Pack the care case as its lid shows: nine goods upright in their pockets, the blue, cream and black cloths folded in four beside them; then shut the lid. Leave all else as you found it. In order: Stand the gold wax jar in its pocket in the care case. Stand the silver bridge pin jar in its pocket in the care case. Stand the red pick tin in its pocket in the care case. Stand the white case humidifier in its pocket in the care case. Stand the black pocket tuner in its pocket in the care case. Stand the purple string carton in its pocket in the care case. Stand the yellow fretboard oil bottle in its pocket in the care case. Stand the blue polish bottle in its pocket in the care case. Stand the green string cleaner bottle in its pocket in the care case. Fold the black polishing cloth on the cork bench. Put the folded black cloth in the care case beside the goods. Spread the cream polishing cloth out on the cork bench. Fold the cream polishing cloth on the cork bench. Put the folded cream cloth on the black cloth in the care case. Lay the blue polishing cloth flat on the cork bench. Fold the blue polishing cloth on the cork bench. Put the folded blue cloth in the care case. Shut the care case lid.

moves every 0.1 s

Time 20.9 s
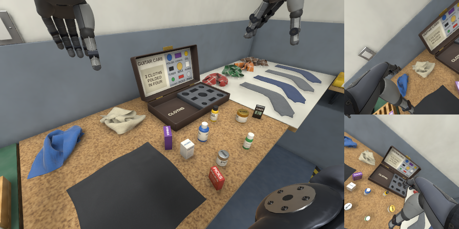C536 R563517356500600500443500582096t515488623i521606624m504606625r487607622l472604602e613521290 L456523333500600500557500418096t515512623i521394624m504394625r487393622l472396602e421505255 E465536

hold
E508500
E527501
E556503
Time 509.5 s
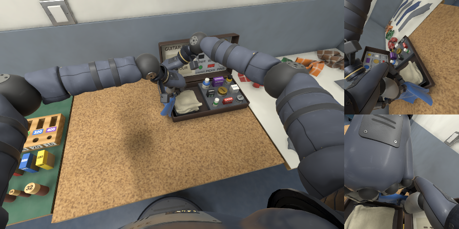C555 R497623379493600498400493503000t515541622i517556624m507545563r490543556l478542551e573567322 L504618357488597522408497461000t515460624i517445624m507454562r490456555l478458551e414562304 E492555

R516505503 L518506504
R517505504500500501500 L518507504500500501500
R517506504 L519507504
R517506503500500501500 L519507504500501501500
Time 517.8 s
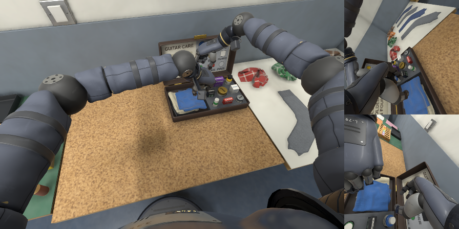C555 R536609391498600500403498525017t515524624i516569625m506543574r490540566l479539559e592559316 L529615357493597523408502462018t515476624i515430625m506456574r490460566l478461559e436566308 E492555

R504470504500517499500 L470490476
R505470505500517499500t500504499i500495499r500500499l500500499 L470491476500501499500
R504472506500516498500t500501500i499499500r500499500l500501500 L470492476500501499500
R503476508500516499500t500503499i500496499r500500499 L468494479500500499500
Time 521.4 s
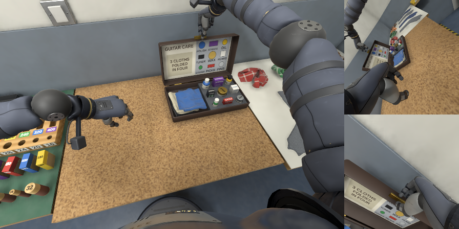C555 R536590425500600504478496597007t515531624i516563626m506543574r490540566l478539559e567545324 L457614321497598521411507455018t515476624i515430625m506456574r490460566l478461559e369561259 E492555

hold
hold
R500501500t500501500i500498499
R500502499t501507499i501492498m500500498r500500498l501501499
R500502499t500504500i500495500m500500499r500501500l501500500
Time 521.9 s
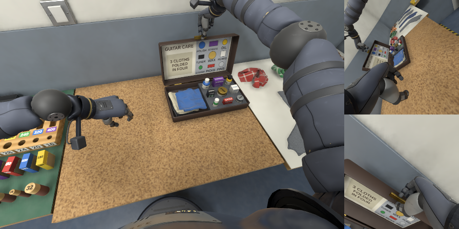C555 R536591425499600504478496597004t515532624i516559624m506544574r490540565l479539559e567546324 L457614321498598521411507455018t515476624i515430625m506456574r490460566l478461559e369561259 E492555

R500502499i500498501m500500501r500500501
R500503500i500501500m500500501r500500501l500500501
Rt501508498i501493497m500500498r500500498l500500499
Rt501515495i502486494r500500497l500500497
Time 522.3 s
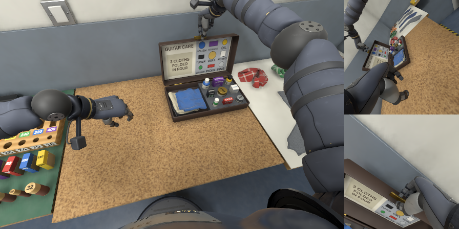C555 R536591425500600504478496598002t515534624i516558625m506544573r490540565l479539559e568546325 L457614321498598521411507455018t515476624i515430625m506456574r490460566l478461559e369561259 E492555

Rt502517494i503484494m500500497r500500497
Rt502518494i503483494m500500497r500500497l501501497
Rm500500497r500500497
Ri502483493m500500497r500500497l501501498
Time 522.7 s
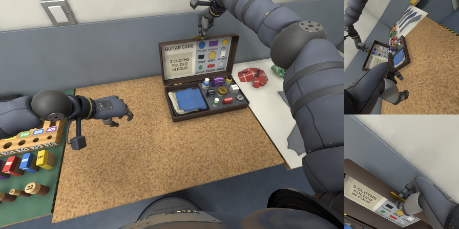C555 R536591425500600504478496598001t515534624i516558625m506544569r490540561l479540555e568546325 L457614321498598521411507455018t515476624i515430625m506456574r490460566l478461559e369561259 E492555

Rm500500497r500500497l500500498
hold
Rm500500497r500501497l500500498
R500502501
R500501501t502518493m500500497l500501498
R500500501
Rm500501498r500501499l500501499
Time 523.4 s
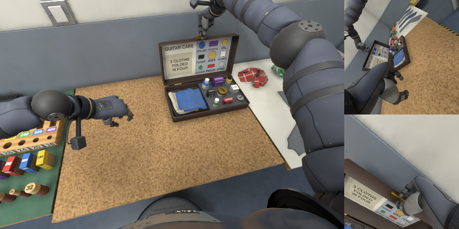C555 R536591425500600503478497598002t515534624i516557625m507544564r490541557l478541552e567545324 L457614321498598521411507455018t515476624i515430625m506456574r490460566l478461559e369561259 E492555

R500500499
R501500497
R501499495m500500499r499501499l500501500
R502498493e515493496
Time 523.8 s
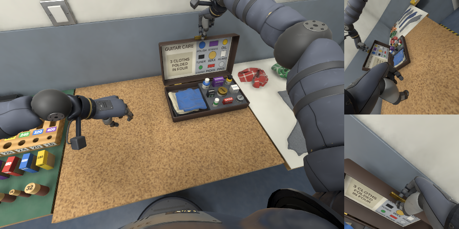C555 R536591424500600504478496598002t515535624i516558625m507545563r490542556l478541551e570545324 L457614321498598521411507455018t515476624i515430625m506456574r490460566l478461559e369561259 E492555

R503497491501500500500
R503496488502500501500
R503496485502500501500
R504496483502500501500
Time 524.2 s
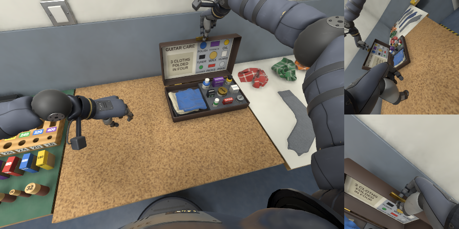C555 R537589419499600506479494598000t515538622i516555624m507545563r490542556l478542551e580542321 L457614321498598521411507455018t515476624i515430625m506456574r490460566l478461559e369561259 E492555

R504497482502499500500
R504497481503499501500
R504498481504500501500
R504499480504500501500
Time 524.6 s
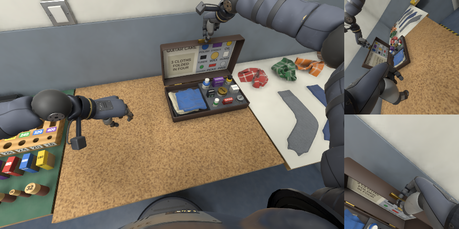C555 R539588412498599510478489597000t516539622i516555624m507545562r490542556l478542551e591540317 L457614321498598520411507455018t515476624i515430625m506456574r490460566l478461559e369561259 E492555

R504499481504500501500e521496489
R503500484503500501500e518494488
R503500487503500501500e514496491
R502500489e512499492
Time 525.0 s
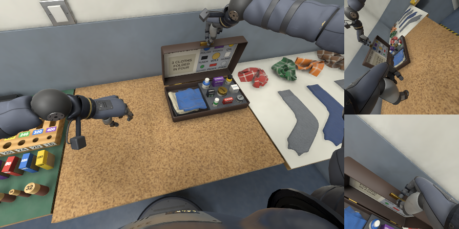C555 R540588405497599516479484596000t516539622i516555624m507545562r490542556l478542551e599538312 L457614321497598521411507455018t515476624i515430625m506456574r490460566l478461559e369561259 E492555

R501500492501500501500
R500500496
hold
hold
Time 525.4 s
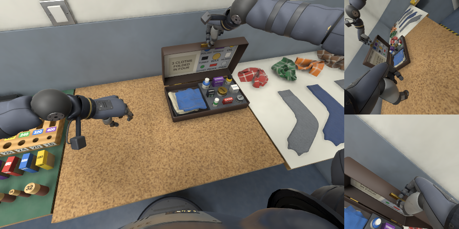C555 R541588403496598517479482596000t516539622i516555624m507545562r490542556l478542551e601538311 L457614321497598521411507455018t515476624i515430625m506456574r490460566l478461559e368561259 E492555

R500500495501500500500
R501500491502500500500
R503501488504500500500
R503502486506500501500
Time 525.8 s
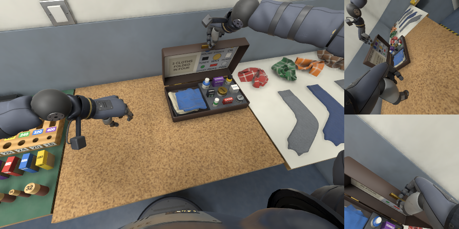C555 R541588400496598520479479596000t516539622i516555624m507545562r490542556l478542551e604539309 L457614321497598521411507455018t515476624i515430625m506456574r490460566l478461559e369561259 E492555

R503503483507499502500
R504504481508499502500
R505506479510500502500
R505507477511500502500
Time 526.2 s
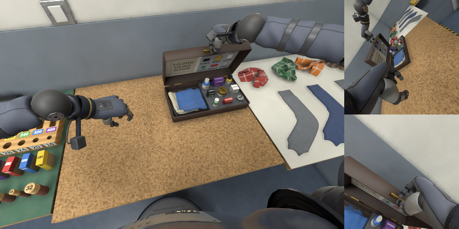C555 R543590393493594533479467592000t516539622i516554624m507545562r490542556l478542551e612543302 L457614321498598520411507455018t515476624i515430625m506456574r490460566l478461559e369561259 E492555

R505508476511500503500
R505509477511500503500
R504510477511500503500
R504511478511500502500e513515483
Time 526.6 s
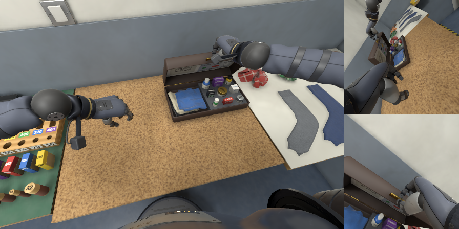C555 R545593384490587548481451585000t516539622i516554624m507545562r490542556l478542551e620551294 L457614321498598521411507455018t515476624i515430625m506456574r490460566l478461559e368561259 E492555

R504512478511500502500e511513484
R504513479511500502500
R504513479511499503500
R504514480511499503500
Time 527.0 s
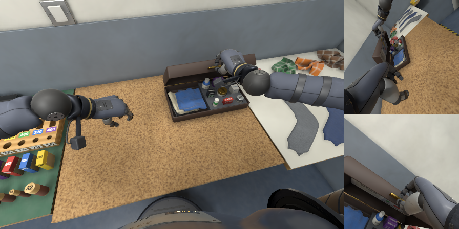C555 R547598376487578561483437576000t515539622i516554624m507545562r490542556l478542551e625557287 L457614321498598521411507455018t515476624i515430625m506456574r490460566l478461559e369561259 E492555

R503515481511500502500
R503515481511500502500
R503516482511500502500
R503517483511500502500
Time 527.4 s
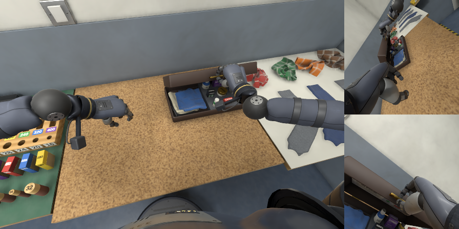C555 R549605368484566573486425565000t515539622i516554624m507545562r490542556l478542551e627563282 L457614321497598520411507455018t515476624i515430625m506456574r490460566l478461559e368561259 E492555

R503518483510500502500
R503518484509500502500
R502518485509500502500
R502519486509500502500e496511503
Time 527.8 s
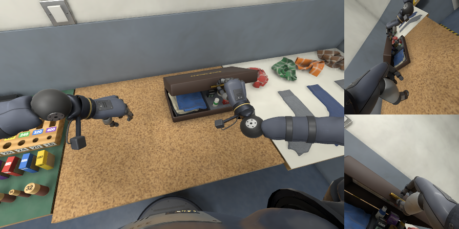C555 R550612362482555582488416554000t515539622i516554623m507545562r490542556l478542551e627569280 L457614321497598520411507455018t515476624i515430625m506456574r490460566l478461559e369561259 E492555

R502520486509500502500
R502519487509500501500
R501519488507500501500
R501517490506500501500
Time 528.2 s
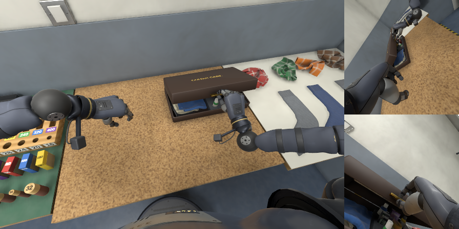C555 R551621357481544588491410543000t515538623i517554623m507545562r490542556l478542551e624575282 L457614321497598520411507455018t515476624i515430625m506456574r490460566l478461559e368561259 E492555

R501516491505500501500
R500516491505500500500
R500515492504500500500
R500514493504500500500
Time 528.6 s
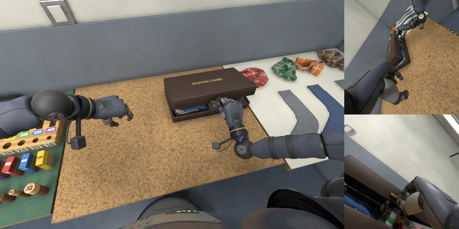C555 R552627354480538590492407537000t515538623i517554623m507545562r490542556l478542551e621580282 L457614321497598520411507455018t515476624i515430625m506456574r490460566l478461559e368561259 E492555

R500512494503500500500
R500511495502500500500
R500508496502500500500
R499506496
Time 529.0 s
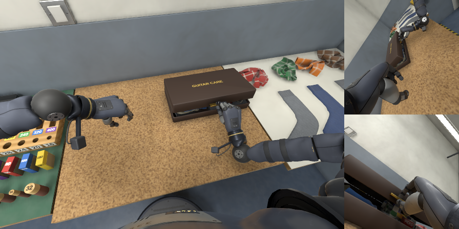C555 R552632353479534592492406533000t515538623i517554623m507545562r490542556l478542551e619584283 L457614321497598520411507455018t515476624i515430625m506456574r490460566l478461559e368561259 E492555

R499503497
hold
hold
R499501497
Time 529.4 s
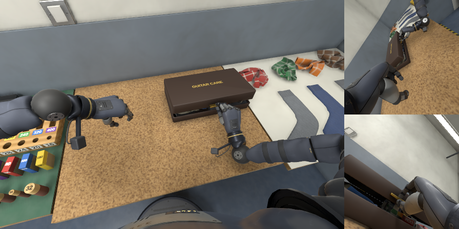C555 R552633353479533592493406532000t515538623i517554623m507545562r490542556l478542551e618585283 L457614321497598520411507455018t515476624i515430625m506456574r490460566l478461559e368561259 E492555

R500503497499500499500
R500504497498500499500
R500505496
R499506496498501499500
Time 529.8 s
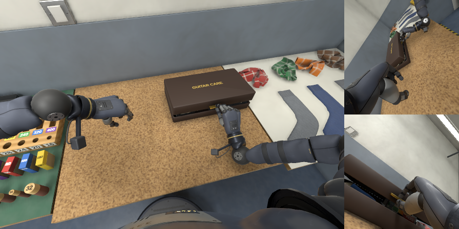C555 R552636352479535591492406534000t515538623i517554623m507545562r490542556l478542551e618586283 L457614321497598520411507455018t515476624i515430625m506456574r490460566l478461559e369561259 E492555

R499506497497501499500
R499505497497500499500
R499504497497500499500t502516495r500501500e500497503
R499504497497500498500
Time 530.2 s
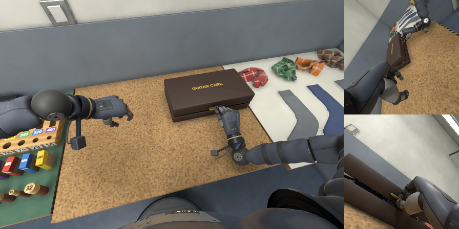C555 R552638352480538590492408538000t515538623i516555624m507545562r490543556l478542551e618586283 L457614321497598520411507455018t515476624i515430625m506456574r490460566l478461559e368561259 E492555

R499504498
R499504498498500499500
R499504498i503484494
R499505499498500499500
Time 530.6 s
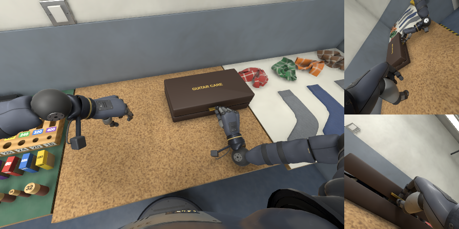C555 R552639352480540589492408539000t515540623i516557625m507545562r490543556l478542551e618586284 L457614321497598521411507455018t515476624i515430625m506456574r490460566l478461559e369561259 E492555

R499505499498500499500
R499505500498500499500
R499506500498500499500t502512495i503481492
Rt502511495
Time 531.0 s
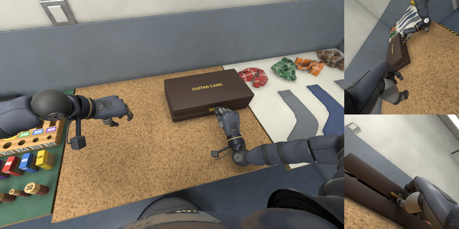C555 R553640352480541589492409540000t516542623i518558625m507545562r490543556l478542551e618586284 L457614321497598521411507455018t515476624i515430625m506456574r490460566l478461559e369561259 E492555

R499506501i502481492
hold
Rt501510496
Rt502510496
hold
Ri504480492
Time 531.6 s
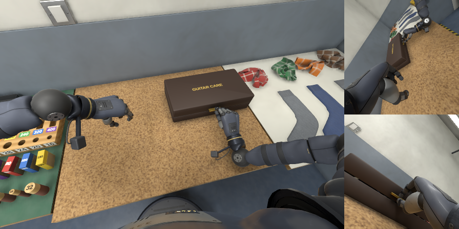C555 R553641352480541589492409540000t515541622i516558625m507545562r490543556l478542551e618586284 L457614321497598521411507455018t515476624i515430625m506456574r490460566l478461559e369561259 E492555

hold
Rt502508497i502485494
R497502501t499503499i497494498
Rt498500500i496501500
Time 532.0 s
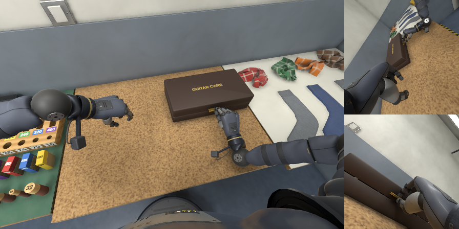C555 R552641352480541589492409540000t516541623i518558625m507545562r490543556l478542551e617586284 L457614321497598521411507455018t515476624i515430625m506456574r490460566l478461559e368561259 E492555

R499501501t500498500i499503500
R500500501i499502500
hold
Rt500497500i499503500
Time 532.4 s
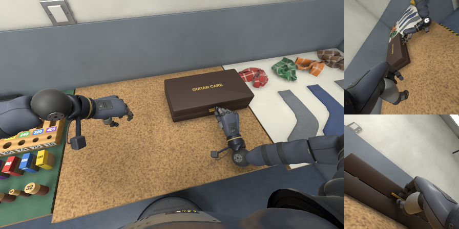C555 R552641351480542588491409541000t516539623i516561625m507545562r490543556l478542551e618586284 L457614321497598521411507455018t515476624i515430625m506456574r490460566l478461559e369561259 E492555

Rt500497500
Rt499496500m500500501r500500501l500500501
Rt500496501m500499503r500499502l500499502
Rt500496501i499502500m500498503r500498503l501498502
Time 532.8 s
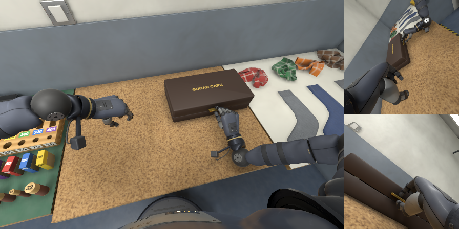C555 R552641351480542588491409541004t515535623i516563625m507545564r490543557l478542552e618586284 L457614321497598521411507455018t515476624i515430625m506456574r490460566l478461559e369561259 E492555

R500500501t500495501i499503500m500498504r500498504l500500503
Rt500496501i499504500m500500506r500500502l501499504
Rt500496501m500500506r500498504
Rm500500504l500499502
